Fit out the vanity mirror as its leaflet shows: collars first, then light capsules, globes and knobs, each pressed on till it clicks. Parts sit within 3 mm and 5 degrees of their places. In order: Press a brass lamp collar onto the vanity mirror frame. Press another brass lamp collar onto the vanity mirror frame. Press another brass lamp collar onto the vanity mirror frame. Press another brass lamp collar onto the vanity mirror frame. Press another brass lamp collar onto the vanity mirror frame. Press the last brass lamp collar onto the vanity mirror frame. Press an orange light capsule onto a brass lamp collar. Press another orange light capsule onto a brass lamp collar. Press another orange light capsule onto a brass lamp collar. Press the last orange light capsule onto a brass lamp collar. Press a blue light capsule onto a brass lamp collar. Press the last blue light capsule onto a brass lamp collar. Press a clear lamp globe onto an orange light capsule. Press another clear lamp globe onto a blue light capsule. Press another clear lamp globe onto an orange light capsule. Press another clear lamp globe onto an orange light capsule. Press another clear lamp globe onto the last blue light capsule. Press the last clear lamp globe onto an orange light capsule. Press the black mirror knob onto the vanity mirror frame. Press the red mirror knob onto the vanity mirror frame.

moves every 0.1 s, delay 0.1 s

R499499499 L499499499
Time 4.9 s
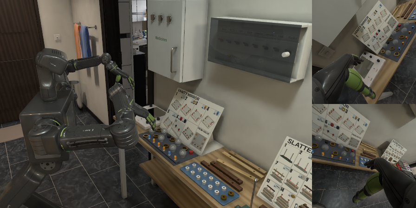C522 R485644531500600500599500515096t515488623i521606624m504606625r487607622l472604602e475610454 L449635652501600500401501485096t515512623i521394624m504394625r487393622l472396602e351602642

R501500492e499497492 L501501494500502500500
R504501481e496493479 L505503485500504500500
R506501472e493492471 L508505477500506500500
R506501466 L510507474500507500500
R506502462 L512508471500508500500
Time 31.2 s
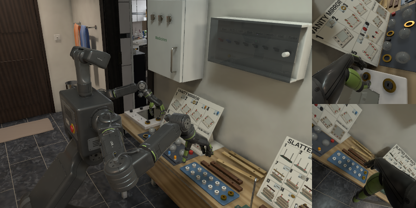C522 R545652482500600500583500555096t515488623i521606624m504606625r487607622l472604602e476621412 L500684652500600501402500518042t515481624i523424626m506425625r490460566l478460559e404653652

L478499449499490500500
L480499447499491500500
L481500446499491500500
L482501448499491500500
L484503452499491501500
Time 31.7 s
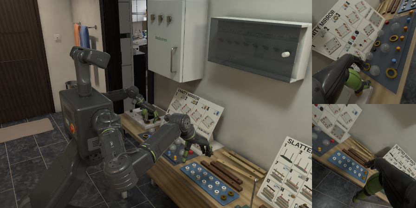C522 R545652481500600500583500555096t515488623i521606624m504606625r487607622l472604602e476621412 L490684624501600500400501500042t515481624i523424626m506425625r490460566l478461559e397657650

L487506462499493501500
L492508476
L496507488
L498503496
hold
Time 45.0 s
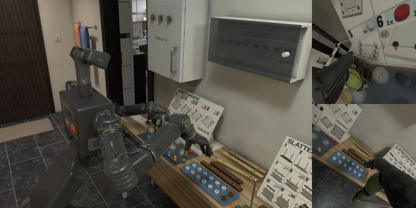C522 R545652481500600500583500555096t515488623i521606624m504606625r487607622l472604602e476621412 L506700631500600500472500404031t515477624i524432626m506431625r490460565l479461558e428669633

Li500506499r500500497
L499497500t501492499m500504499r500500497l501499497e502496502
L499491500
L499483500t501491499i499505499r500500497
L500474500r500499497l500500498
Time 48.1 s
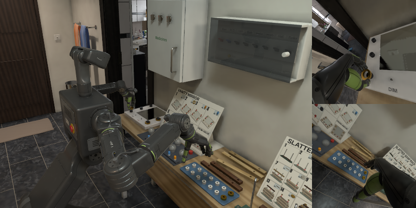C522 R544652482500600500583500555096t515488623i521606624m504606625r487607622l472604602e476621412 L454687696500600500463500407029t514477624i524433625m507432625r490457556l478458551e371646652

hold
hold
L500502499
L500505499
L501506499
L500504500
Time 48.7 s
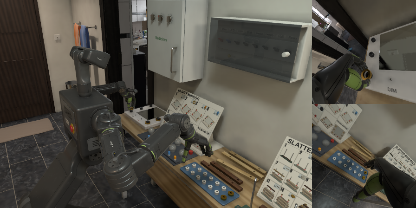C522 R544652482500600500583500555096t515488623i521606624m504606625r487607622l472604602e476621412 L454689696500600500463500407029t514477624i524433625m507432625r490457556l478458551e371647651

L500503500
L500503500
L500505500t502488497
L500507500
L500507500
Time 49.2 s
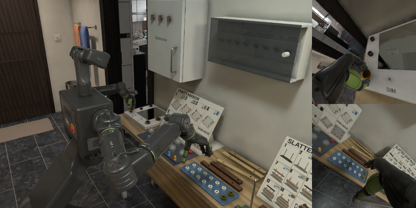C522 R544652482500600500583500555096t515488623i521606624m504606625r487607622l472604602e476621412 L455691696500600500463500407029t514477624i524433625m507431625r490457556l478458551e371648651

L500507500
L500506500e500498501
L500504500
hold
hold
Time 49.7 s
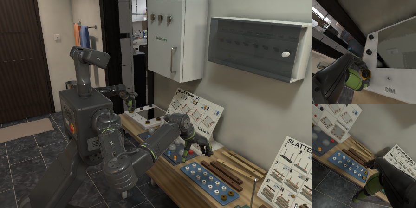C522 R544652481500600500583500555096t515488623i521606624m504606625r487607622l472604602e476621412 L455694696500600500463500407029t515476624i524432625m507431625r490457556l478458551e371647651

L500500500t501492498i499505499m500503499
L500498500t500497500i500502500m500501500
Lt500501500i500499500m500499500
Lt500503500i500497500m500497500
Lt500505500i500495500m500495500
Lt500504500
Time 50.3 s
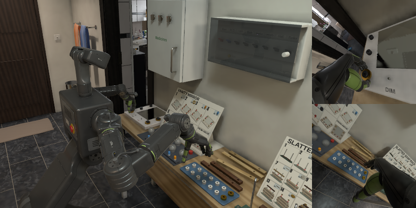C522 R544652482500600500583500555096t515488623i521606624m504606625r487607622l472604602e476621412 L455693696500600500463500407036t514480624i524429625m507428625r490457556l478458551e371647651

Lt500502500i500496500m500497500r500501504l500502503
Ll500501503
L500494500i499498500r500502507l501502506
L500486500l501500503
L504480494500505500500t501500500r500499503l500500503
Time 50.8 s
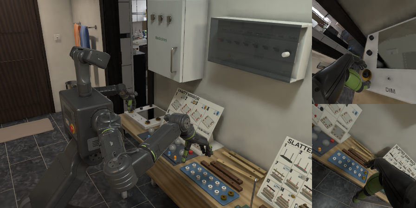C522 R544652482500600500583500555096t515488623i521606624m504606625r487607622l472604602e476621412 L455691696500600500463500407042t514482624i524425625m507425625r490460563l478460556e371647652

L510478485500511501500m499500500r500500502l500500502
L519482474500515500500r500500502
L527490465500516500500
L531496460500517500500r500501501l501500501
L532499459499518500500
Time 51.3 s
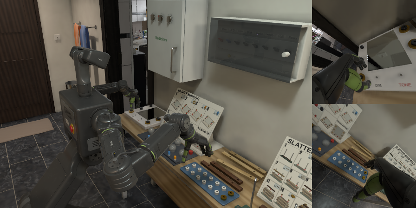C522 R544652481500600500583500555096t515488623i521606624m504606625r487607622l472604602e476621412 L466684681500600501440500420042t515482624i524425625m506425625r490459565l478460558e376648652

L532499458499518500500r500500501l500501501
L532499459500518500500l500501501
L532499458500519500500
L531500459500520500500
L531500459499520499500
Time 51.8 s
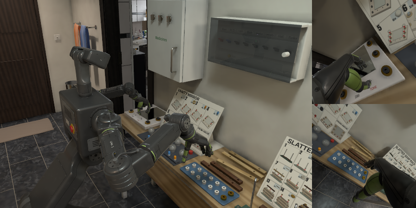C522 R545652481500600500583500555096t515488623i521606624m504606625r487607622l472604602e476621412 L484683658499600501416500446042t515482624i524425625m506425625r490460566l478461560e389654652

L531500458499519499500e529507497
L531499459500519500500
L531499459500520500500
L532499459499520500500
L531499459499519499500
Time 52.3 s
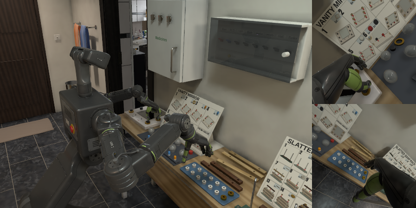C522 R545652481500600500583500555096t515488623i521606624m504606625r487607622l472604602e476622412 L501684636499600500402499480042t515482624i524425625m506425625r490460566l478461560e407658649

L531499459500518499500
L531499459500518499500
L531499459500517500500
L530500459500517500500
L528501462499516499500
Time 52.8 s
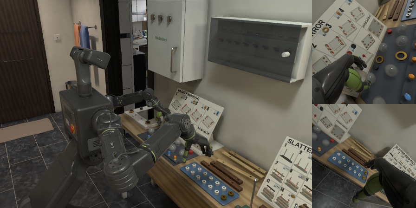C522 R545652481500600500583500555096t515488623i521606624m504606625r487607622l472604602e476622412 L519684613499600501401499513042t515482624i524425625m506425625r490460566l478461560e427659641

L526503466499515499500
L518505475500510499500
L511507485500505499500
L504506494
hold
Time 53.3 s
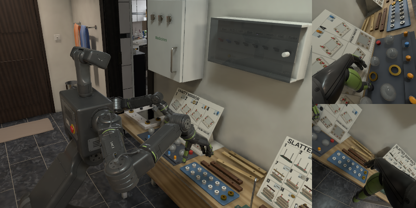C522 R545652481500600500583500555096t515488623i521606624m504606625r487607622l472604602e477622412 L528687601500600500404500529042t515482624i524425625m506425625r490460566l478461560e437659634

L499499500
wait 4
L498499501
hold
hold
hold
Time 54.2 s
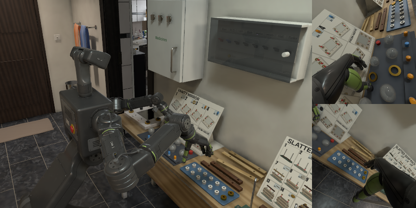C522 R545652481500600500583500555096t515488623i521606624m504606625r487607622l472604602e477622412 L528687601500600500404500529042t515482624i524425625m506425625r490460566l478461560e437660634

L498508500
L498518500
L498521500
L499517500
L499515500
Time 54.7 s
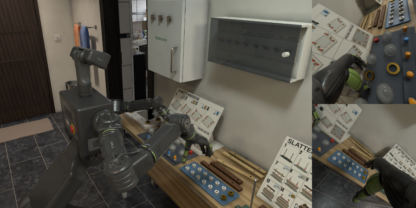C522 R545652481500600500583500555096t515488623i521606624m504606625r487607622l472604602e477622412 L527695601500600500404500529042t515482624i524425625m506425625r490460566l478461560e435663633

L499512500
L499509500
L499506500
hold
hold
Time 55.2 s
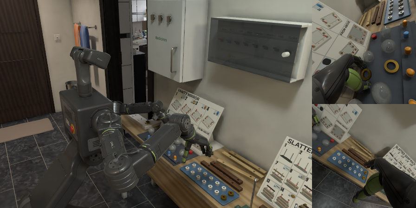C522 R545652481500600500583500555096t515488623i521606624m504606625r487607622l472604602e477622412 L528700601500600500404500529042t515482624i523425625m506425625r490460566l478461560e434665632

hold
Lt500495500i500505500m500505500
hold
Li500505500m500505500
Lt500496500i500505500m500505500
Lt500501500i500506500m501500500
Lt500499500i500501500m501500500
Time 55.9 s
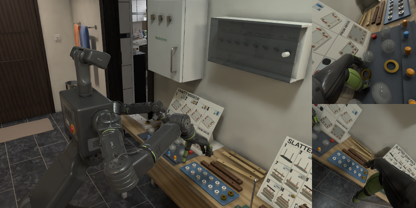C522 R545652481500600500583500555096t515488623i521606624m504606625r487607622l472604602e477622412 L528700601500600500404500529032t515478624i524431626m506431625r490460566l478461560e434665632

Lt500494499i500501499m500502499r500500499l500500499
Lt501490498i500502499m499504499r500500497l501500497
Lt501493499m499503499
Lt501493499i499504499m500504499r500500497l501499497
Lt500493499r500500497l501499497
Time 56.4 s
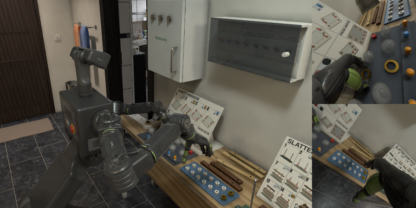C522 R545652481500600500583500555096t515488623i521606624m504606625r487607622l472604602e477622412 L528700601500600500404500529031t515477624i524431625m506431625r490460564l479461557e434665632

Lt500492499i499505499
Lm500504499r500500497l500500498
L499496501
L499491501r500499497l500500498e502494503
L499482500e503490505
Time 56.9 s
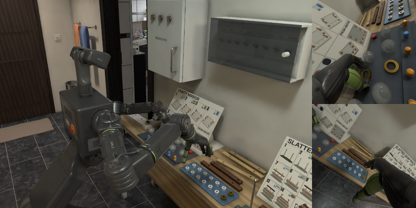C522 R545652481500600500583500555096t515488623i521606624m504606625r487607622l472604602e477621412 L528699601500600500404500529031t515477624i524432625m506431625r490460560l479460554e434664633

L499472500
L497469505500498500500r500499498l500499499
L492473513500496500500
L486480525500495500500
L480488538500495500500
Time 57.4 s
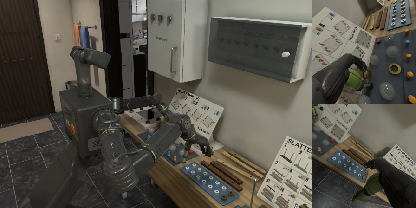C522 R545652481500600500583500555096t515488623i521606624m504606625r487607622l472604602e476621412 L526686605500600500403500525031t515477624i524432625m506431625r490458557l478459552e433659638

L477494546500494500500
L475498548500494500500
L475499547500494501500
L476499547500494501500
L476499548500493500500
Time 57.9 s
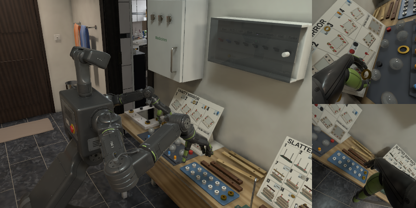C522 R545652482500600500583500555096t515488623i521606624m504606625r487607622l472604602e476621412 L513683629500600500401500514031t515477624i524432625m506431625r490458557l478459552e417657647

L476500547500493500500
L476499547500493500500
L475499547500493500500
L475499548500493500500
L476500547500493500500
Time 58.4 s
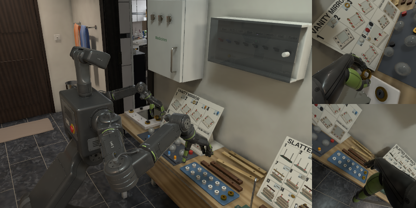C522 R545652481500600500583500555096t515488623i521606624m504606625r487607622l472604602e476621412 L500683655500600500400500501031t515477624i524432625m506431625r490458557l478459552e402654652

L476500548500493500500
L476499548500493500500e483490505
L476499548500493500500e486489505
L476498548501494500500
L476499547501494500500t501491498r500499499l500499500
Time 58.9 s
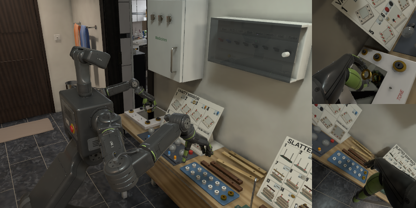C522 R545652482500600500583500555096t515488623i521606624m504606625r487607622l472604602e476621412 L487684681500600500401500488031t515477624i524432625m506431625r490458557l478459552e394649654

L476499547500494500500
L476501546500494500500t501490498m500505499l500499499
L479503541501494500500t501489498i499505499
L484505532501496500500t501488498
L490507520
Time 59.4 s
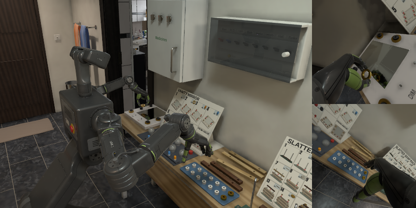C522 R545652482500600500583500555096t515488623i521606624m504606625r487607622l472604602e476621412 L475685705500600500403500478030t515477624i523432625m506431625r490457556l478458551e394647655

L495506510i499506499m500506498
Lt501491498i500505499m500505498
Lt501493498i500504499m500504498
Lm500504499
L499500500t500492498l501500501
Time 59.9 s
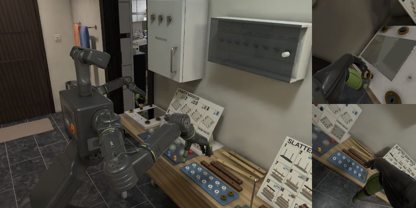C522 R545652482500600500583500555096t515488623i521606624m504606625r487607622l472604602e476621412 L473687709500600500403500477030t515477624i524432625m506431625r490457556l478458551e395647655

L499502500
L499504499
L499505498
L499504499
L499503499
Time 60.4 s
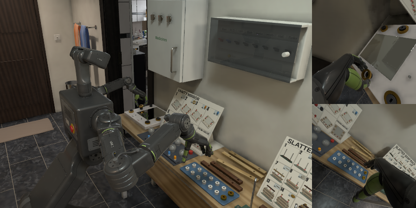C522 R545652482500600500583500555096t515488623i521606624m504606625r487607622l472604602e476621412 L473689708500600500403500477030t515477624i524432625m506431625r490457556l478458551e394648654

L500503499
L500504500
L500505500
L500506500
L499507500
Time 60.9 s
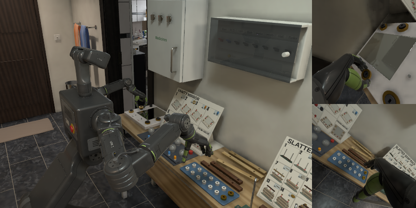C522 R545652482500600500583500555096t515488623i521606624m504606625r487607622l472604602e476621412 L473691708500600500403500477030t515477624i524432625m506431625r490457556l478458551e395649654

L499506499
L500505500
L500503500
Lt502491499
Lt502490498i499504499m500505498
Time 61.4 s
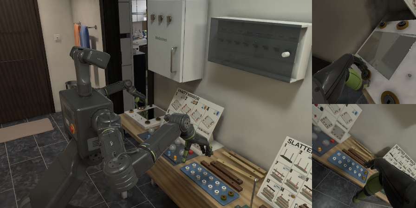C522 R544652481500600500583500555096t515488623i521606624m504606625r487607622l472604602e476621412 L473694708500600500403500477030t515477624i524432625m507431625r490457556l478458551e395650654

Lt502488498i499505499
hold
L499501500t501494499i499503499m500503499
L499499500t500501500i501500500m500500501
L499498500t500503500i500498500m500498500
Lt500504500i500496500m500496500
Lt500504500i500496500m500496500
Lt500502500i500495500m500496500r500501501l500501501
Lr500503503
